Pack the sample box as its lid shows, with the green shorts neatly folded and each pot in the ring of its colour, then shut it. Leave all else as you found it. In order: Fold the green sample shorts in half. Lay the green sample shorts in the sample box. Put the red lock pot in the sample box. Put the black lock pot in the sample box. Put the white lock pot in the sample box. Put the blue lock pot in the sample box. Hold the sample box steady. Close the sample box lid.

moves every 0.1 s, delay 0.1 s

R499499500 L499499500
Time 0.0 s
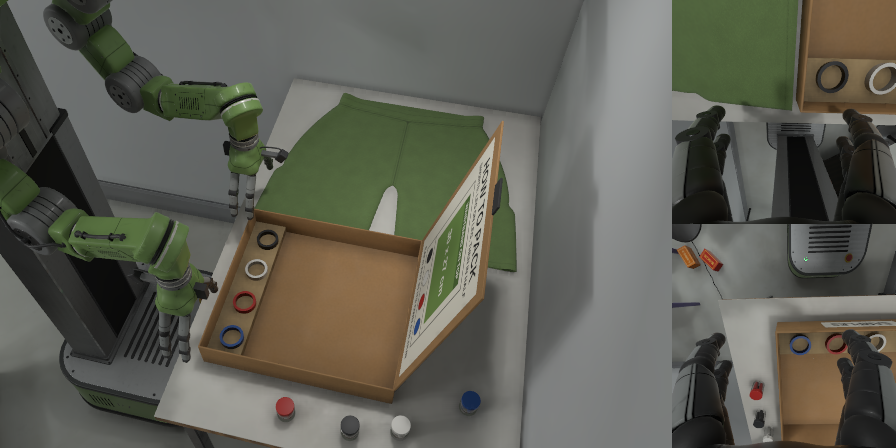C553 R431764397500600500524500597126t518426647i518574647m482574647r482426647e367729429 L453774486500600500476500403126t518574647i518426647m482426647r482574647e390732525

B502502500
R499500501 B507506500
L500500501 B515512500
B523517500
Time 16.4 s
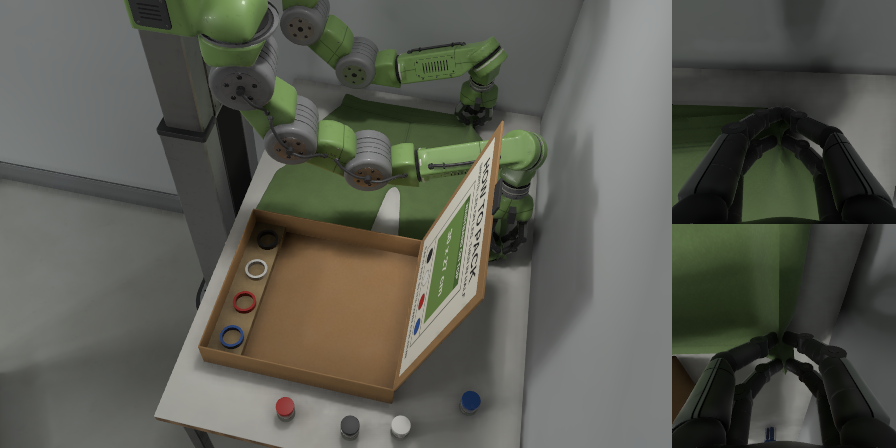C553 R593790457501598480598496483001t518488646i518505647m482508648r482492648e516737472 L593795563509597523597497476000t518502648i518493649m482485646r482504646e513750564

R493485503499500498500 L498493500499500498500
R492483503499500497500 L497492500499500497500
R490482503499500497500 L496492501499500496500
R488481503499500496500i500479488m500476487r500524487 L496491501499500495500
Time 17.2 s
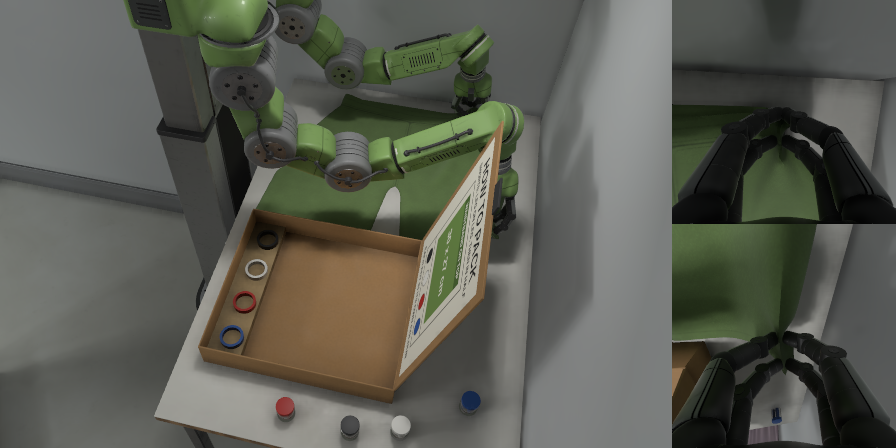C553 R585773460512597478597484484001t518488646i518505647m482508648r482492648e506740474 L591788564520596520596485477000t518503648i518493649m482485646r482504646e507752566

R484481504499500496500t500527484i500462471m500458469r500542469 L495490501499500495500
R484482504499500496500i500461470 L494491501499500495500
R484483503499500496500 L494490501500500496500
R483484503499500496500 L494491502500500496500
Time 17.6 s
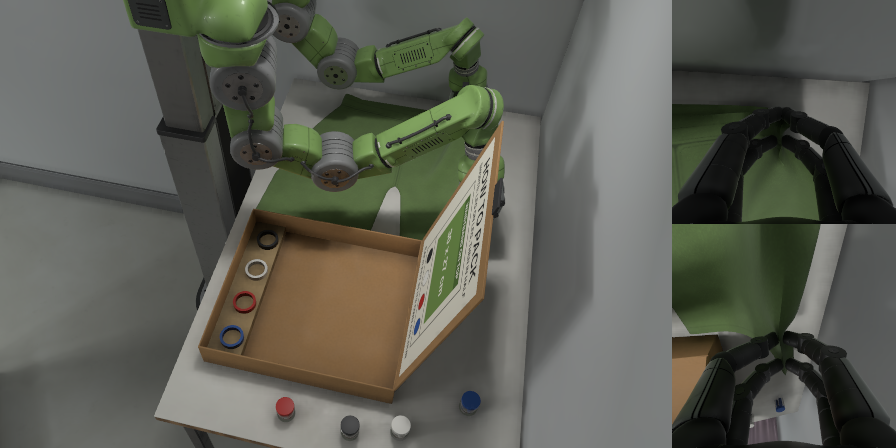C553 R578765462519595476596477485000t518489646i518505647m482508648r482492648e499741475 L589784565527595518595478477000t518503648i518493649m482485646r482504646e502752567

R484484503499499496500 L494492501499500496500
R485485503499499496500 L494492501499500496500
R485487503499500496500t500523487i500465475m500462474r500538474 L494492501499500496500
R485488503499500497500t500517492i500473483m500470482r500530482 L494493502499500497500
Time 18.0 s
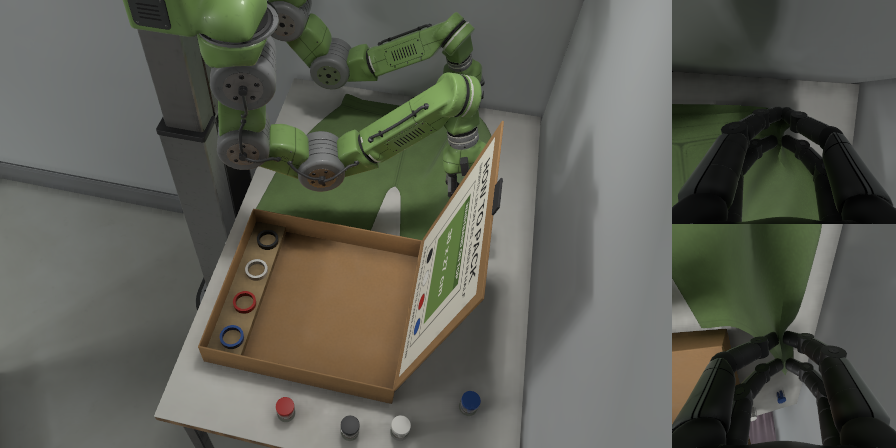C553 R572758464526593475595470486000t518489646i518505647m482508648r482492648e492742476 L587780565532593517593472477000t518503648i518493649m482486646r482504646e498753567

R486489503500500497500t500512495i500480489m500477488r500523488e487497500 L494493502499500497500
R488490503500500497500e486495500 L494494501500500497500e495500501
R488491502499500497500e488497500 L494495501500500497500
R489493502e490500500 L495495501
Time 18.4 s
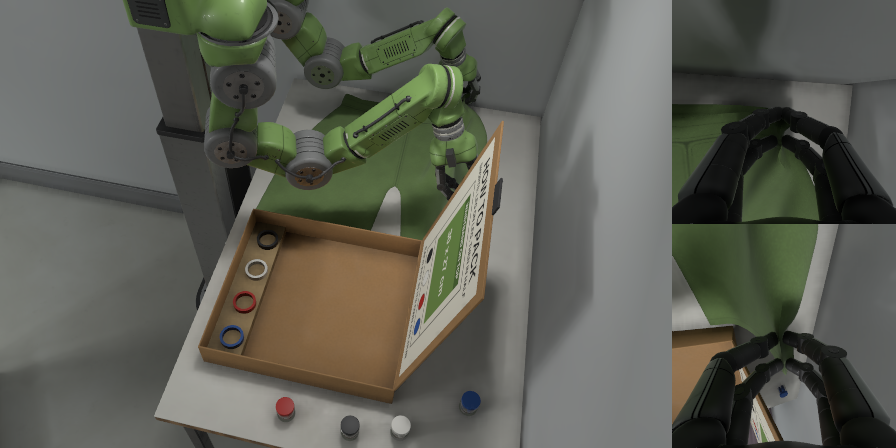C553 R566754465530592474593466487001t518488646i518505647m482508648r482492648e485741476 L585777566536592517592468477000t518503648i518493649m482486646r482504646e494754568

R490493502500500498500e492500500 L495495501499500498500
R491493502500500498500e491499500 L496495501e497502501
R491494502500499498500 L496496501500500498500e497503501
R491494502 L496496501500500498500e496501501
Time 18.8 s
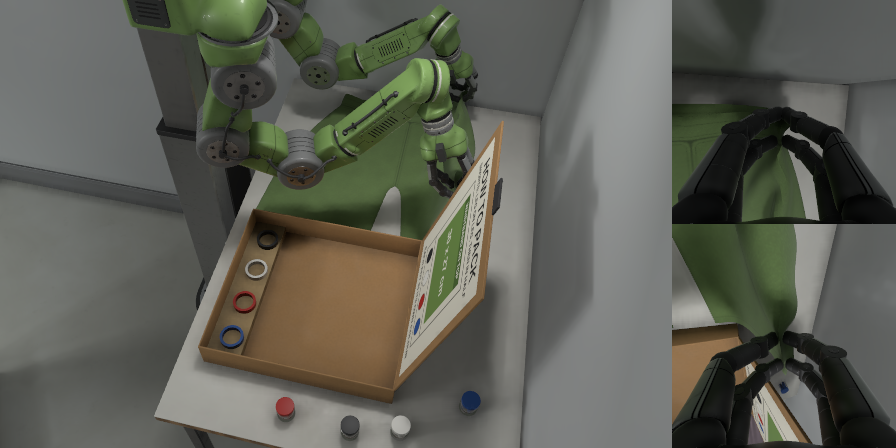C553 R562751466533591474592463487001t518488646i518505647m482508648r482492648e481741476 L583776566539591515591465478000t518503648i518493649m482486646r482504646e492754569

R492495502500500499500 L496497500e496500501
L498498500500500499500e498500500
Le500500500
hold
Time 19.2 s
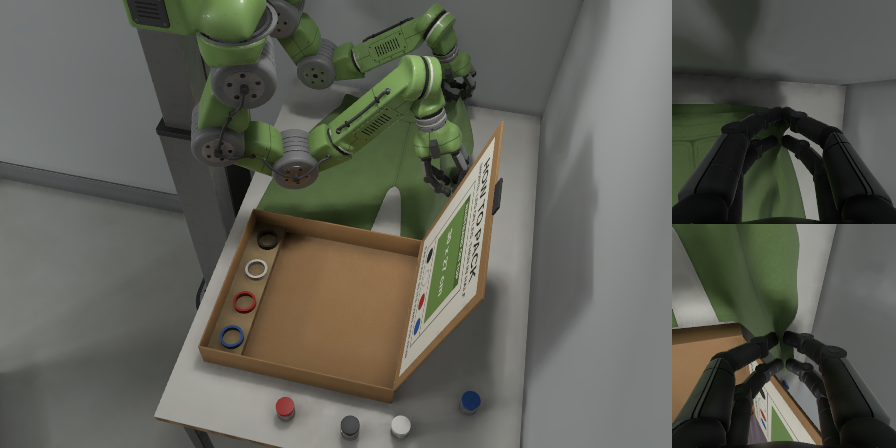C553 R560749467535590474591461488001t518488646i518505647m482508648r482492648e478741476 L582775566541590515590463477000t518503648i518493649m482486645r482504646e490755569

hold
hold
hold
hold
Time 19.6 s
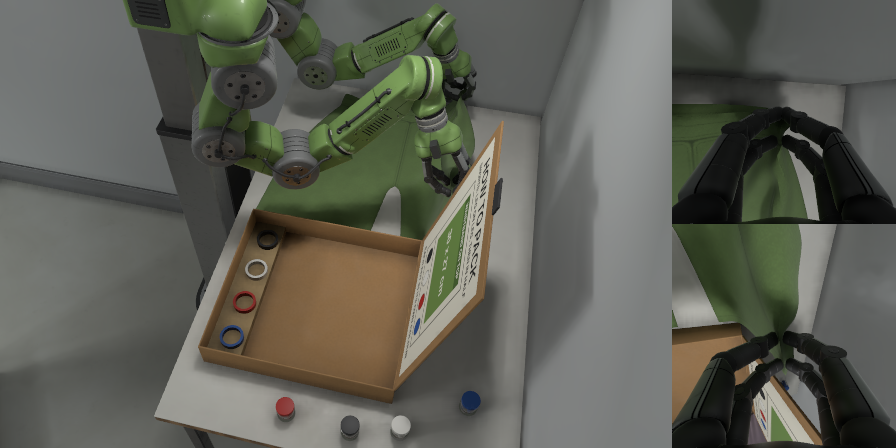C553 R560750467534590474591462487001t518488646i518505647m482508648r482492648e479741476 L583775566541590515590463477000t518503648i518493649m482486645r482504646e490755569

hold
hold
R499499500500500499500
hold
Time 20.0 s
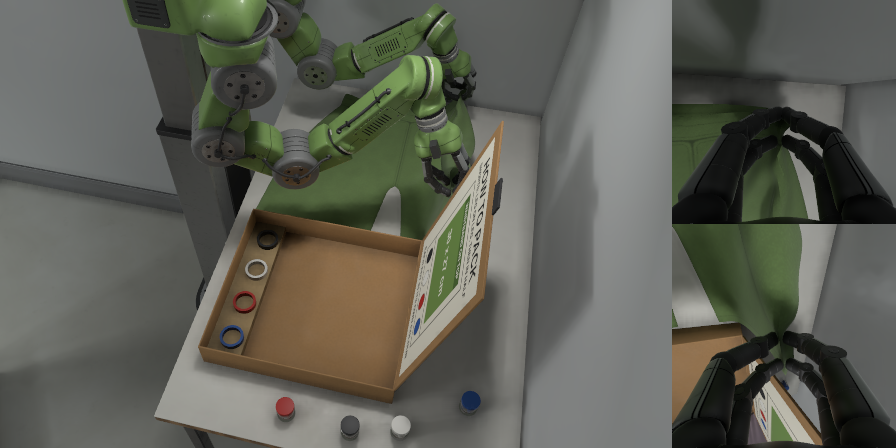C553 R560749467534590474591461487001t518488646i518505647m482508648r482492648e479741476 L583775566541590515590463477000t518503648i518493649m482486645r482504646e490755569

hold
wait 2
B493500500
B481500500
B468500500
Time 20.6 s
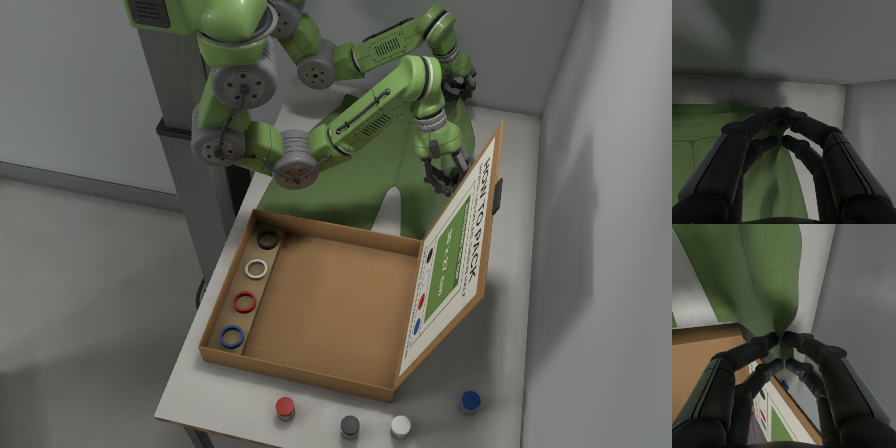C553 R560749467535590474591461488001t518488646i518505647m482508648r482492648e477741477 L582775566541590515590463477000t518503648i518493649m482486645r482504646e489755569

B457500500
B448500500
B441500500
B438500500
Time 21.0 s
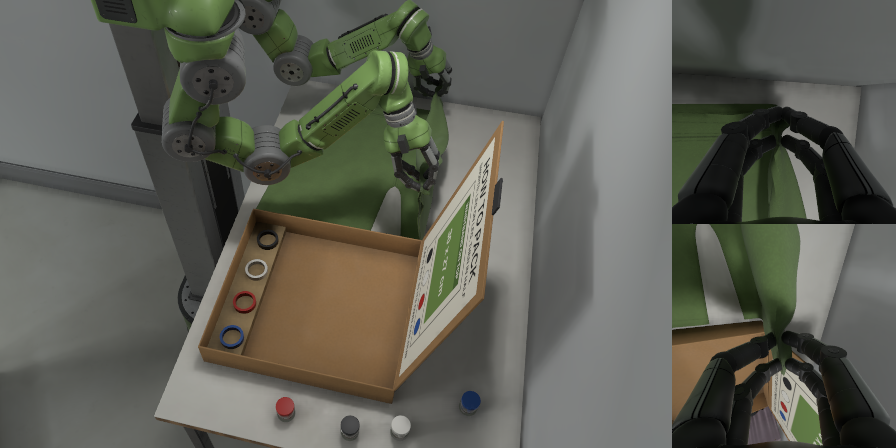C553 R542749471535590474591461488001t518488646i518505647m482508648r482492648e460741481 L564775571541590515590463477000t518503648i518493649m482486645r482504646e471755574

B438500500
B441500501
B446500501
B454500500
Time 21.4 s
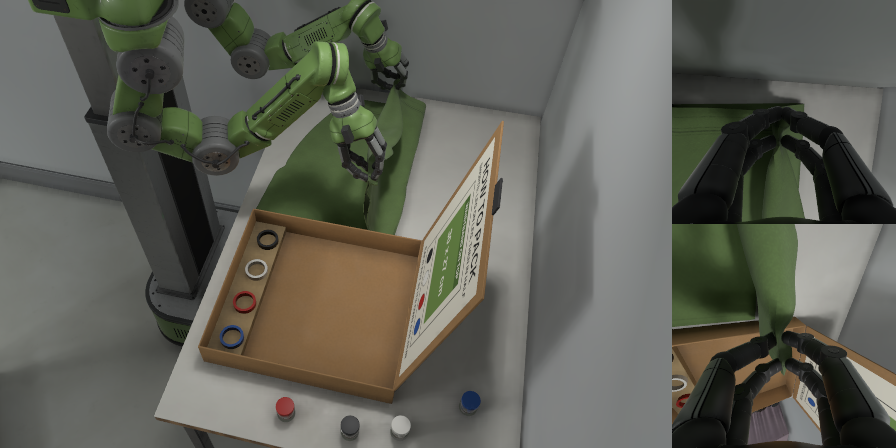C553 R516749478535590474591461488001t518488646i518505647m482508648r482492648e434741487 L538775577541590515590463478000t518503648i518493649m482486645r482504646e446755580

B464500500
R502501499 B477500500
B490500500
R504502498500500501500
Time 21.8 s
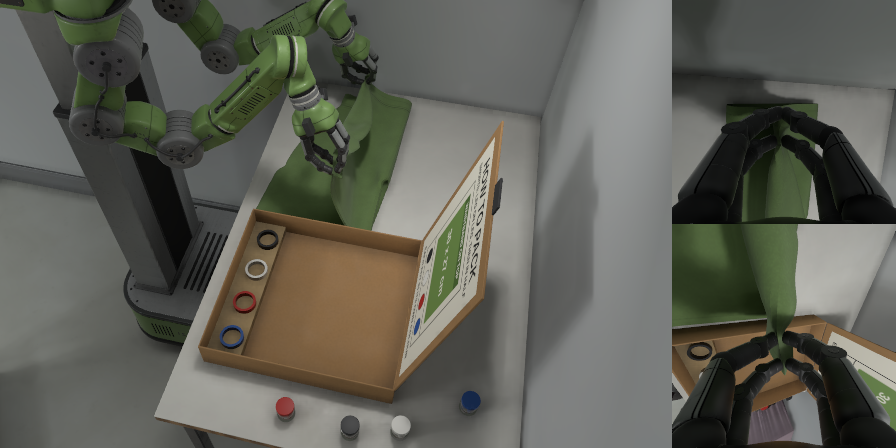C553 R499749482536590474591460488001t518488646i518505647m482508648r482492648e418741491 L521774582541590515590462478000t518503648i518493649m482486645r482504646e430755584

R504502499
hold
hold
hold
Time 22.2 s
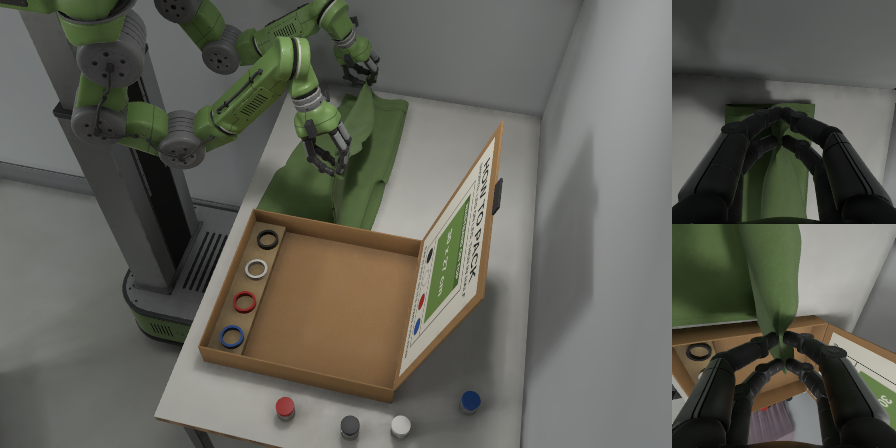C553 R501750481534590474591461488001t518488646i518505647m482508648r482492648e418741491 L523775581540590516590463478000t518503648i518493649m482486645r482504646e430755584

hold
L499499500
hold
hold
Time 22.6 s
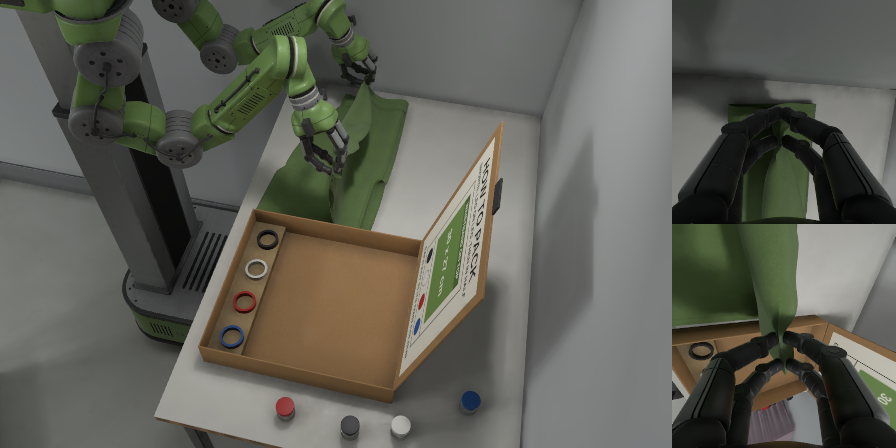C553 R499749482535590474591461488001t518488646i518505647m482508648r482492648e418741491 L521774581541590515590463478000t518503648i518493649m482486645r482504646e429755584

hold
hold
hold
hold
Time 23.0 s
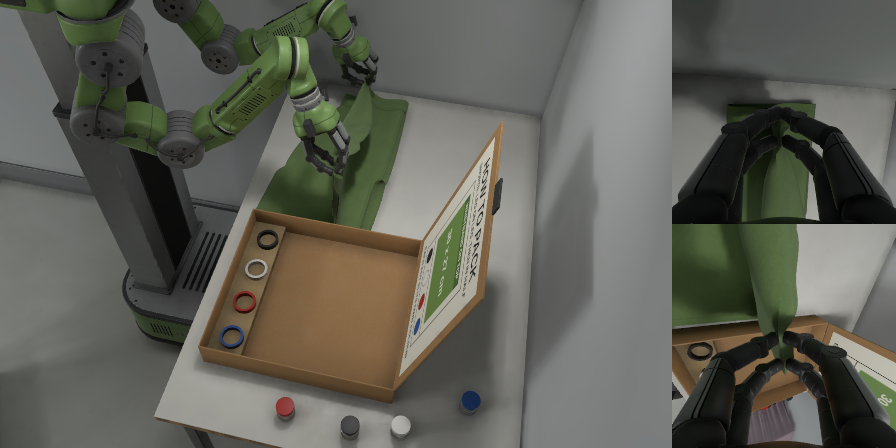C553 R500749481535590474591461488001t518488646i518505647m482508648r482492648e418741491 L522775581541590515590463478000t518503648i518493649m482486645r482504646e429755584

hold
hold
hold
hold
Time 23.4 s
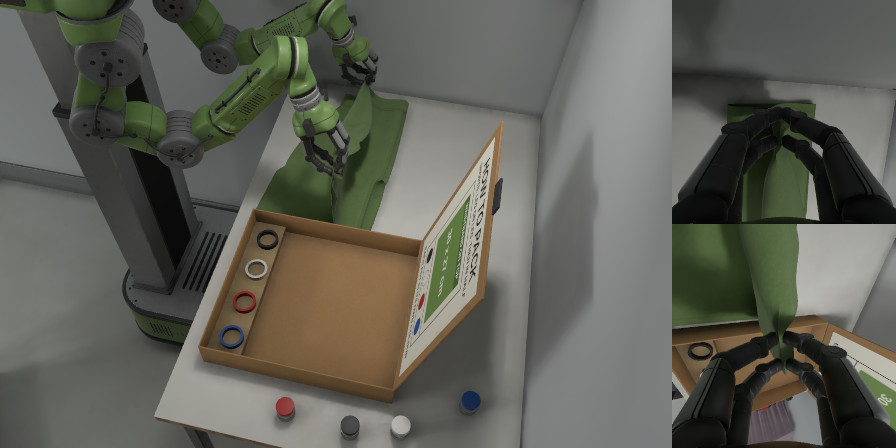C553 R500749482535590474591461488001t518488646i518505647m482508648r482492648e418741491 L522775581541590515590463478000t518503648i518493649m482486645r482504646e429755584

hold
hold
hold
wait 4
R501497500 L500497500
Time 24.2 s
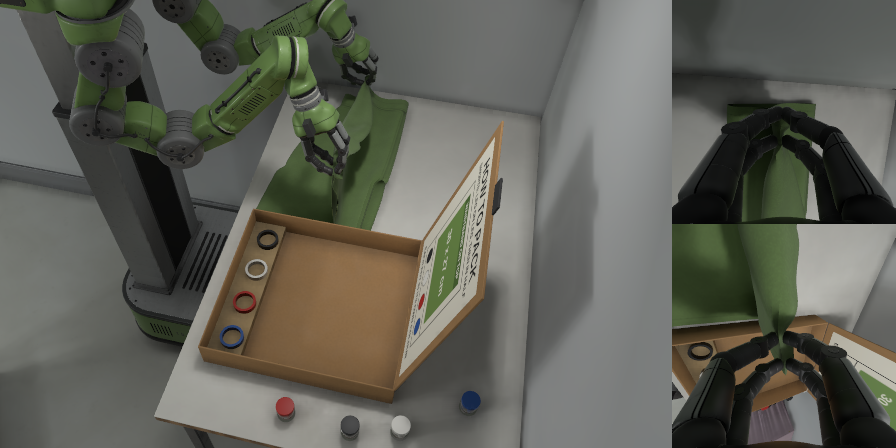C553 R500749481535590474591461488001t518488646i518505647m482508648r482492648e418741491 L522775581541590515590463478000t518503648i518493649m482486645r482504646e429755584

R503494499 L502495499
R503493499e503492500 L503494499e504500499
R503493499e502491500 L503494499e503501499
R503493499e501497500 L503494499e507497499
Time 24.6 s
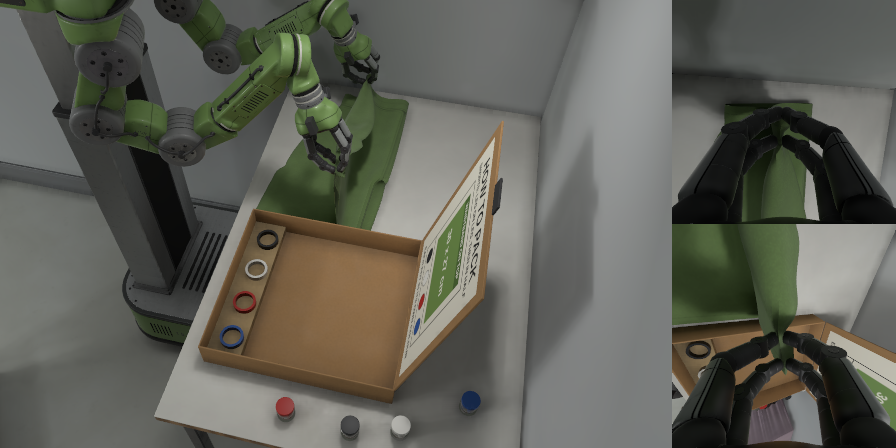C553 R501747481535590474591461488001t518488646i518505647m482508648r482492648e419739491 L523773581541590515590463478000t518503648i518493649m482486645r482504646e431754584

R504493498e506495500 L503494499e504499499
R505492498 L504493499
R505492499 L504493499
R504492499 L504493499
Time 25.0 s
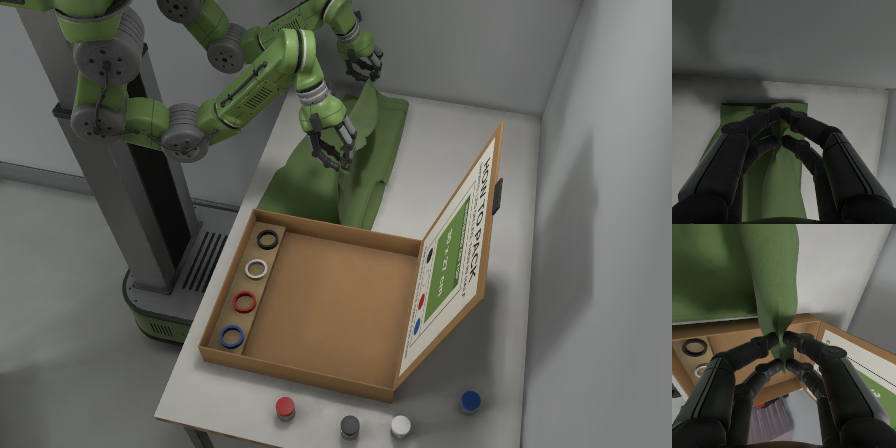C553 R503745481535590474591461488001t518488646i518505647m482508648r482492648e421736491 L524771581541590515590463478000t518503648i518493649m482486645r482504646e434753583

R504492499 L504493499
R505492498 L505493498
R506492498 L506493498
R506492498 L506493498
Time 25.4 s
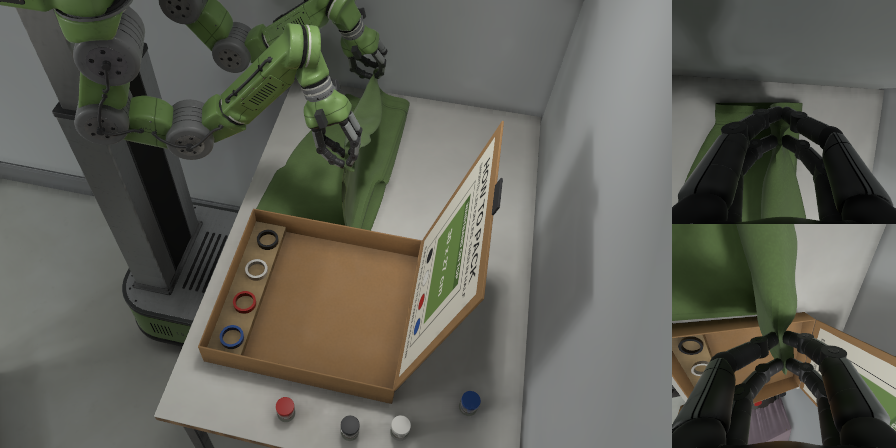C553 R506742480535590474591461488001t518488646i518505647m482508648r482492648e424734491 L527768580541590515590463478000t518503648i518493649m482486645r482504646e437752582

R507492498 L506493498
R507493498 L507493498
R507494498 L507494498499500500500
R507494498 L507495498
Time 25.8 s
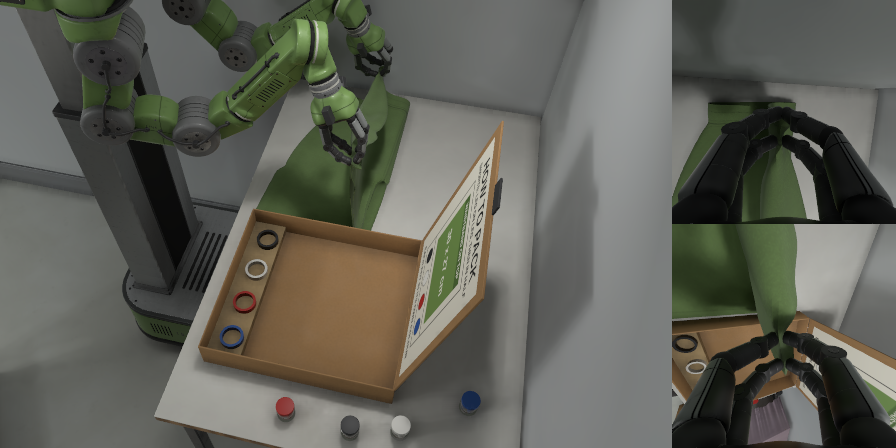C553 R509739479535590474591461488001t518488646i518505647m482508648r482492648e428731491 L530765579541590515590463478000t518503648i518493649m482486645r482504646e441751582

R508495498 L508496498
R509497497 L509497498500500499500
R509498497 L510499498
R510499497 L512499497
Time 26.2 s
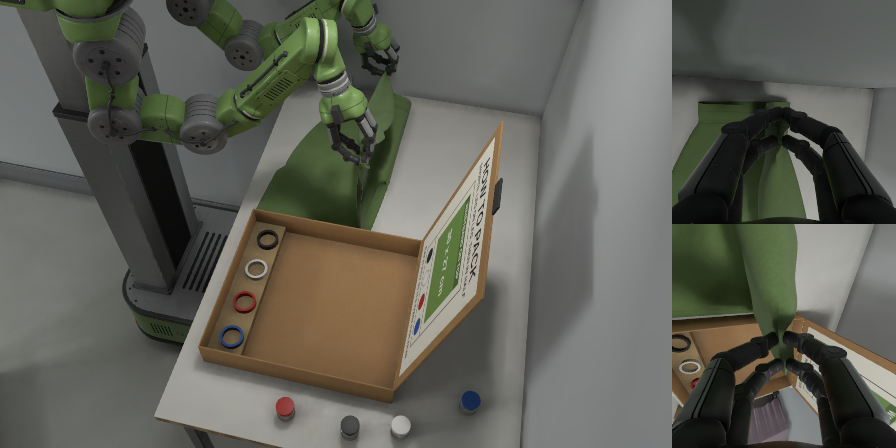C553 R514737478535590474591461488001t518488646i518505647m482508648r482492648e432730491 L535764578541590515590463478000t518503648i518493649m482486645r482504646e445749581

R511500497 L514499496
R512500496 L514499496
R511500496 L513499497
R508500497 L510499497
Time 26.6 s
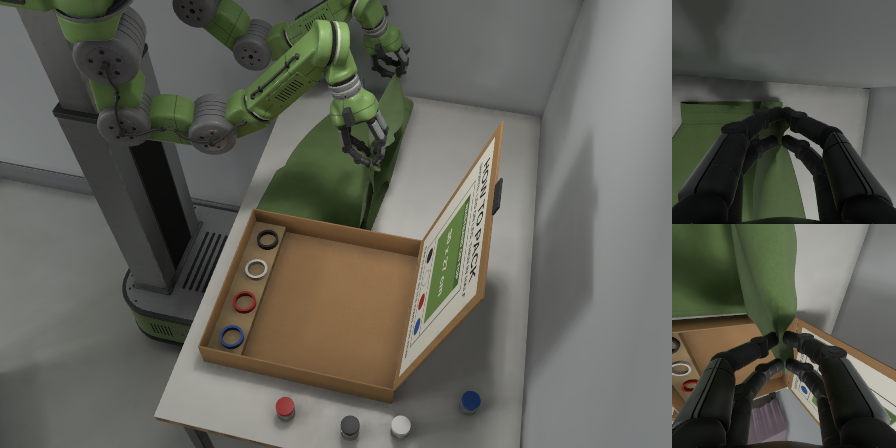C553 R519738476534590474591461488001t518488646i518505647m482508648r482492648e437729491 L541764576541590515590463478000t518503648i518493649m482486645r482504646e451748580

R505501499 L506499498
R499503500 L501500499
R492506501 L496502501
R486512502500499499500 L492505502500500499500
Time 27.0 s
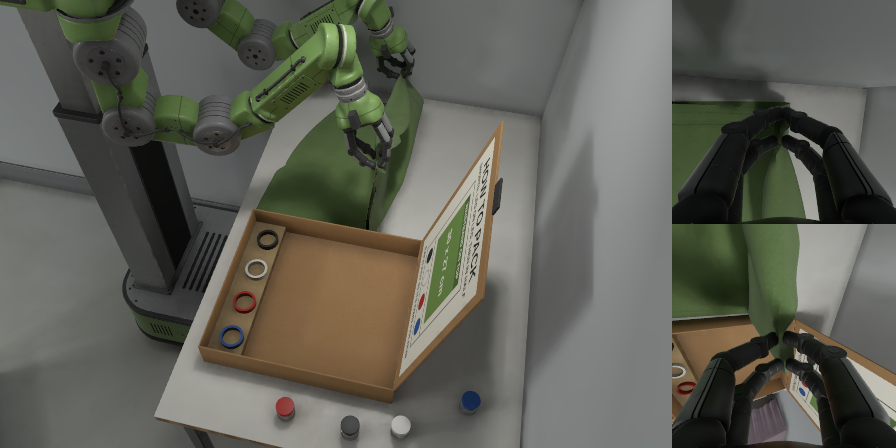C553 R522738476535590474591461488001t518488646i518505647m482508648r482492648e439730490 L544764576541590515590463478000t518503648i518493649m482486645r482504646e453747579

R481517503501499499500 L490507502500500498500
R477521504501500499500 L488509502
R474524505 L486511502
R472526505501500500500e465513499 L485513503499500499500e492505501
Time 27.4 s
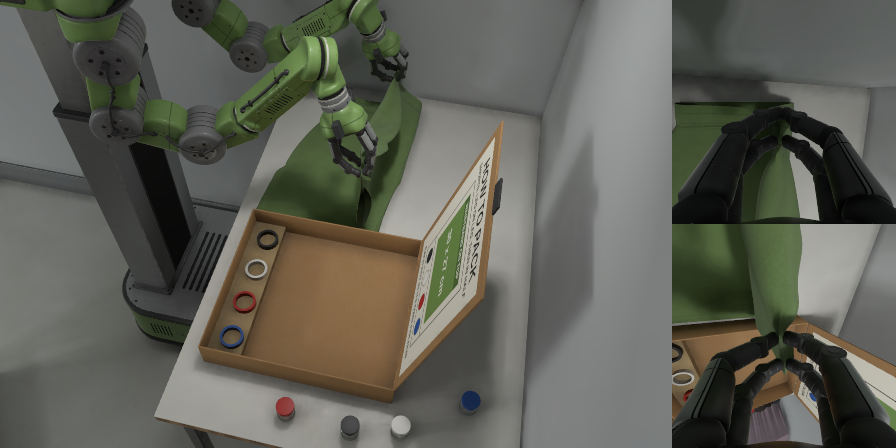C553 R514746477536590475591460488001t518488646i518505647m482508648r482492648e430737490 L540768576542589515589461478000t518503648i518493649m482486645r482504646e448750580

R472526505 L485513504e483509504
R473524505501500499500 L486512504e482507504
R474523505 L487511503500500499500e483504503
R476521505501499500500 L489510502500500499500
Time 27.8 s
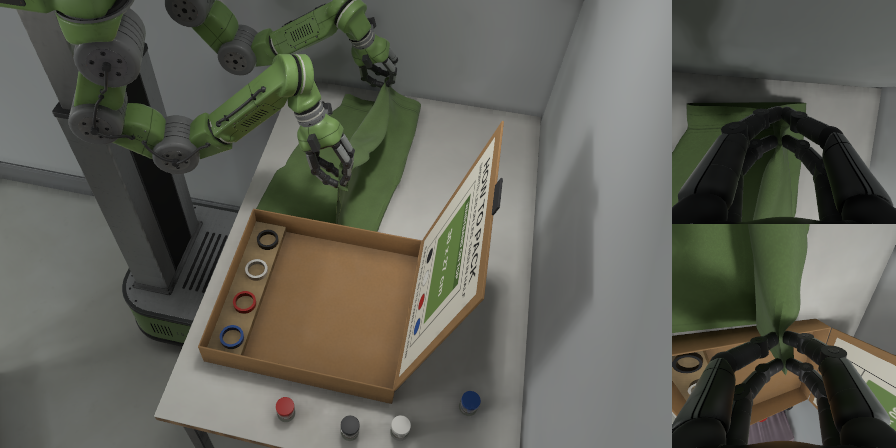C553 R501758480537590476590459488001t518488646i518505647m482508648r482492648e415744490 L534774578543589514589460478000t518503648i518493649m482486645r482504646e440754582

R479519504501499500500 L490509502500500499500
R481517503 L490510502500500499500
R481516503501500500500 L490509502500500498500
R482515503501499499500 L491508502
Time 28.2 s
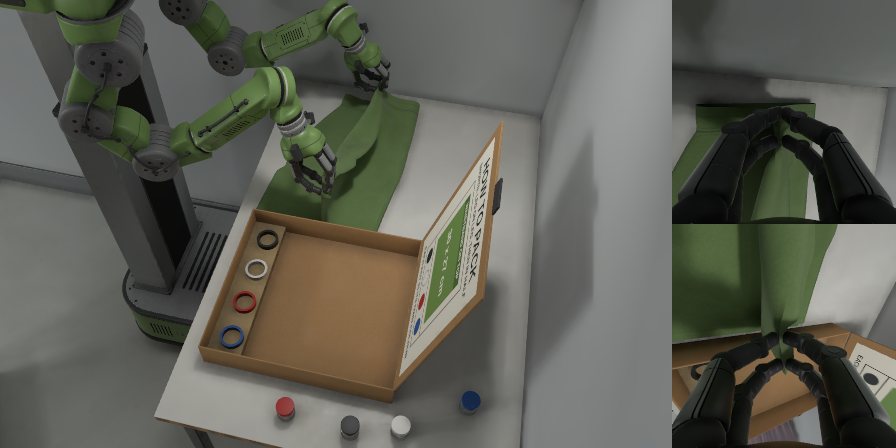C553 R492767482538590477590459488001t518488646i518505647m482508648r482492648e404749490 L530779579545588514588459478000t518503648i518493649m482486645r482504646e434755583

R482515504501499499500 L491507502500500499500
R483514504502500500500 L492507502499500499500
R485513503 L493507502499500499500
R486512502501499500500 L493507501500500499500
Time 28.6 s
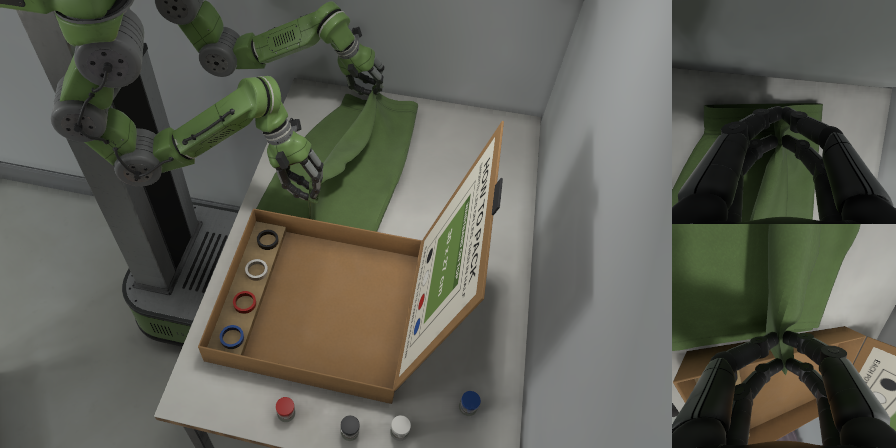C553 R486772483539590479590458488001t518488646i518505647m482508648r482492648e394752489 L527782580546588513588457478000t518503648i518493649m482486645r482504646e428757584

R486510502 L493506501500500498500
R486510502501500499500 L493506501
R487510503 L493505501
R488509502 L494505501500500499500
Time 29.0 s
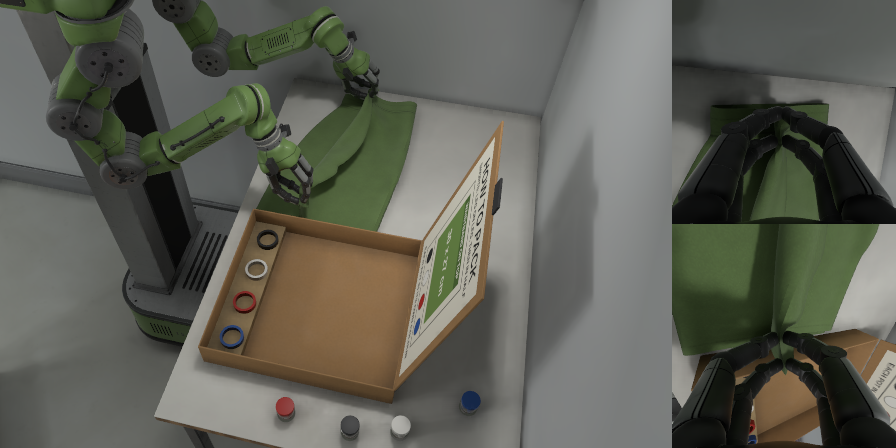C553 R479778485540590481590458488001t518488646i518505647m482508648r482492648e386753487 L524785580548587513587455478000t518503648i518493649m482486645r482504646e423758585

R489508502501499500500 L495505501
R489508502 L495505501
R489508502 L495504501500500499500
R491507502500500499500 L495504501
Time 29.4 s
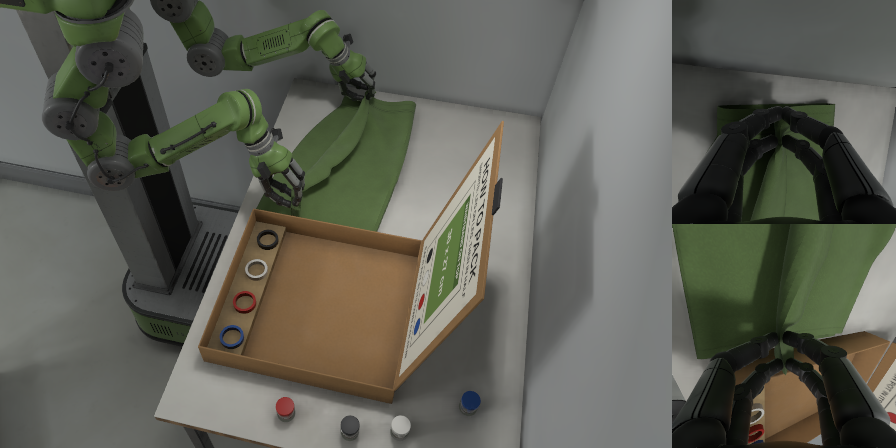C553 R475782486540590482590458488001t518488646i518505647m482508648r482492648e379752486 L522787581549586513586455478000t518503648i518493649m482486645r482504646e420758586

R491506502 L495504501
R491506502501499499500 L496503501500500499500
R491506501 L496503501
R495503500 L497502501
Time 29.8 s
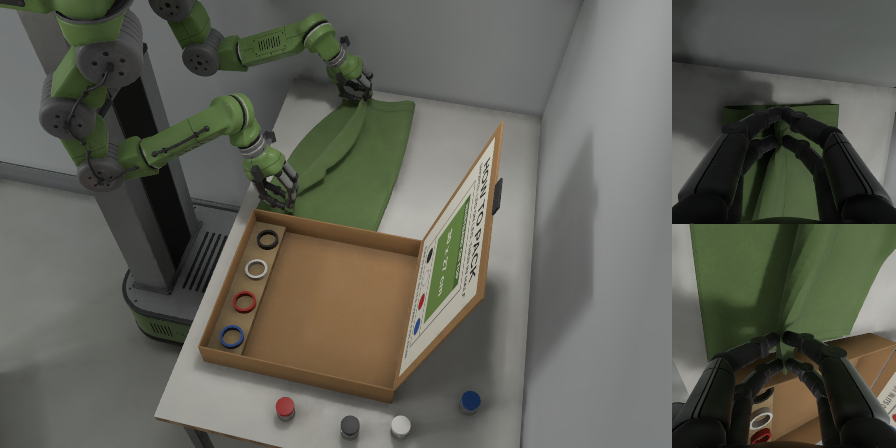C553 R472785487541590482590457489001t518488646i518505647m482508648r482492648e374752485 L520789581550586513586453478000t518503648i518493649m482486645r482504646e417758586

hold
hold
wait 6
R498501501 L499500500
R496502501 L498501500
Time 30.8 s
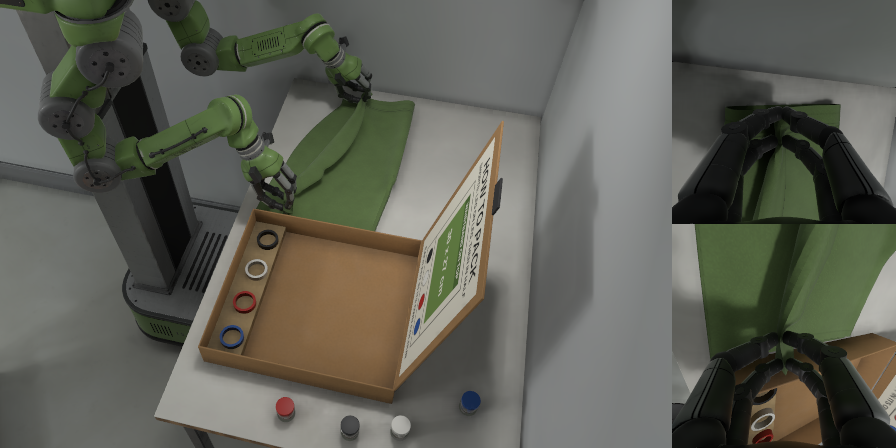C553 R471786487541590483590457489001t518488646i518505647m482508648r482492648e372752484 L520789581550586513586453478000t518503648i518493649m482486645r482504646e416758586

R495503501 L497502501499500499500
R495504501 L496502501
R494505501 L496502501500500499500
R493505501501500500500 L496503501500500499500
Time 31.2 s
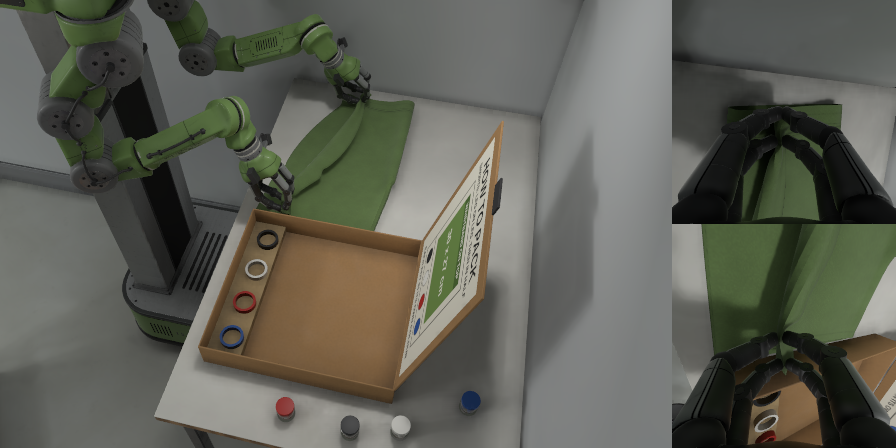C553 R469787487541590483590457489001t518488646i518505647m482508648r482492648e370751484 L519790582551585512585452479000t518503648i518493649m482486645r482504646e414758587

R492506501 L495503501500500499500
R491507501 L494503502500500499500
R491507501 L494503502500500499500
R492507501 L495503502500500498500
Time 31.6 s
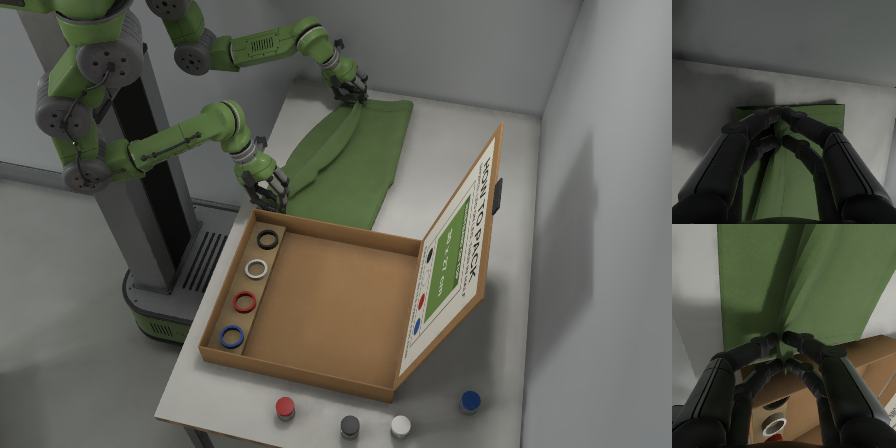C553 R466790488541590483590457488001t518488646i518505647m482508648r482492648e367750482 L517792582552585512585451479000t518503648i518493649m482486645r482504646e411758587

R492507502 L495504501
R492506502 L496504501499500499500
R494505501501499500500 L497502501
R495504500 L497501501500500499500
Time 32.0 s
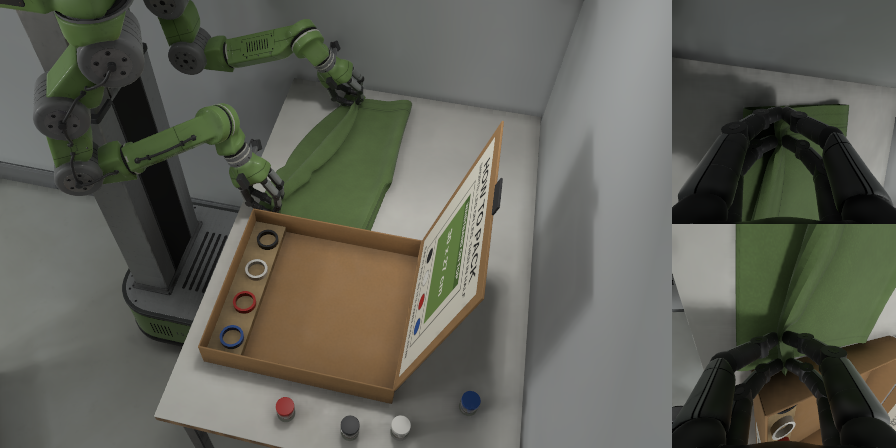C553 R463793488541590483589457488001t518488646i518505647m482508648r482492648e363749480 L515793583553584511584450479000t518503648i518493649m482486645r482504646e408758588

R495503500 L497502501
R496503501 L497502501
hold
hold
